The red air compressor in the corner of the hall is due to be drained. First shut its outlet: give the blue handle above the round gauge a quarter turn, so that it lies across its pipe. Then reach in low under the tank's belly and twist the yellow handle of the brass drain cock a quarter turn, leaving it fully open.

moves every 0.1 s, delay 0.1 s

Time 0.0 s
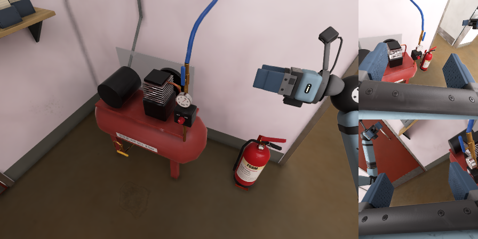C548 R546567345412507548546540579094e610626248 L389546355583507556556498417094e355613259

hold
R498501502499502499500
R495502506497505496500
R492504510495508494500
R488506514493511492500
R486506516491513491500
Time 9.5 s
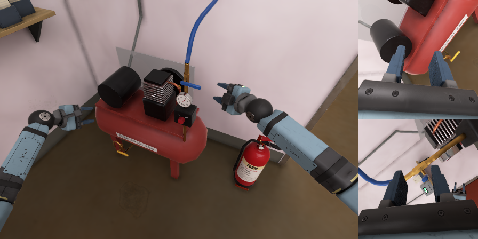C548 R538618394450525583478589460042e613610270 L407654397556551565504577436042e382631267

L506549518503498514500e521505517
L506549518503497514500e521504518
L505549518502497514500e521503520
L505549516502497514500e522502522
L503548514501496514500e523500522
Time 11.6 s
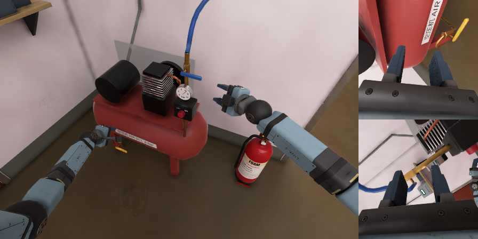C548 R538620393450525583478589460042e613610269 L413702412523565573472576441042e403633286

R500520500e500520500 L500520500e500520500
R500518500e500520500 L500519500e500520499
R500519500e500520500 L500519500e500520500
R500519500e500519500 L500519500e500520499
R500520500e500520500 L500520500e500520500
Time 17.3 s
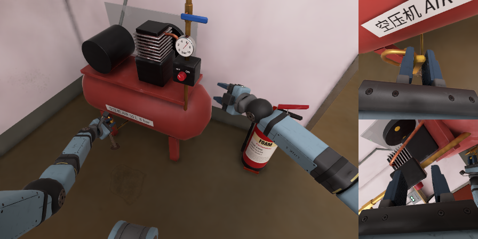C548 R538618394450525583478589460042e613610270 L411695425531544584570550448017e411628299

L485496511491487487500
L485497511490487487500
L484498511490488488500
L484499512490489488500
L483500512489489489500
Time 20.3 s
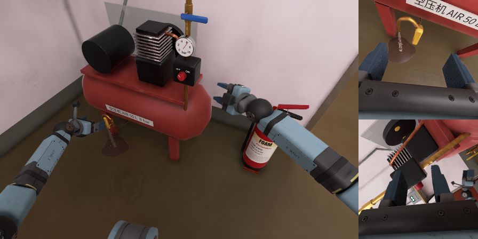C548 R538618394450525583478589460042e613610270 L398680410527560576595496469094e389632277

hold
hold
hold
hold
hold
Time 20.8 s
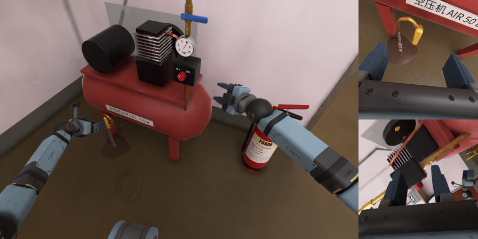C548 R538618394450525583478589460042e613610270 L398680410527560576595496469094e389632277

hold
hold
hold
hold
hold
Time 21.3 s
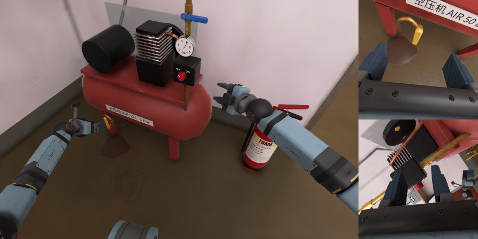C548 R538618394450525583478589460042e613610270 L398680410527560576595496469094e389632277

hold
hold
hold
hold
hold
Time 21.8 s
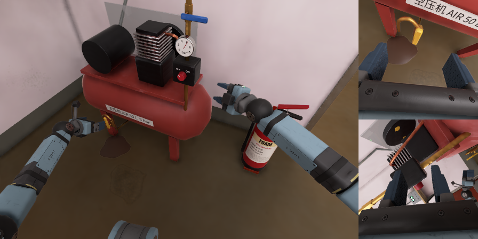C548 R538618394450525583478589460042e613610270 L398680410527560576595496469094e389632277

done
